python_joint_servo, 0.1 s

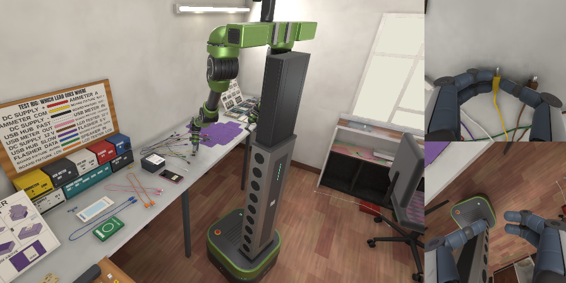R joints 43 -19 113 34 -110 71, 283 -340 922, -3 -5 -100, -27 -96 6, 27, tips 0 -22 129, 12 22 131, -12 22 131. L joints -24 26 38 -15 -97 -21, 500 64 799, 7 -4 -100, -66 74 -8, 8, tips 0 14 127, 12 -11 131, -12 -11 131. Torso joints 787. Base. Camera -677 970 1757, 64 -58 -50, -67 -74 2
right.servo_j([0.744, -0.333, 1.977, 0.594, -1.916, 1.236])
right.gripper.move(0.027)
right.move_thumb(0.000, -0.022, 0.129)
right.move_index(0.012, 0.022, 0.131)
right.move_middle(-0.012, 0.022, 0.131)
left.servo_j([-0.416, 0.458, 0.669, -0.260, -1.689, -0.372])
left.gripper.move(0.008)
left.move_thumb(0.000, 0.014, 0.127)
left.move_index(0.012, -0.011, 0.131)
left.move_middle(-0.012, -0.011, 0.131)
torso.move(0.787)
base.move(0.000, 0.000, 0.000)

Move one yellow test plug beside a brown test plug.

right.servo_j([0.594, -0.315, 1.957, 0.550, -1.951, 1.106])
right.move_index(0.012, 0.022, 0.130)
left.servo_j([-0.416, 0.431, 0.739, -0.262, -1.730, -0.383])
left.gripper.move(0.014)
left.move_thumb(0.000, 0.018, 0.127)
left.move_index(0.012, -0.015, 0.130)
left.move_middle(-0.012, -0.015, 0.130)
